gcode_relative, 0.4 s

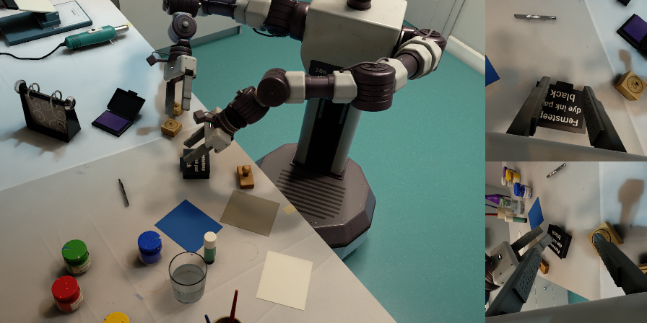R 442 -386 851, 74 26 -61, -31 -68 -67, 82. L 549 -311 813, 27 -63 -73, -92 -40 0, 47. Camera 1373 65 1755, -66 -18 -73, -33 94 7

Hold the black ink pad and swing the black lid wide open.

T1 G91 G1 X14.2 Y39.0 Z-21.6 A-21.5 B-4.8 C24.2 S81.6
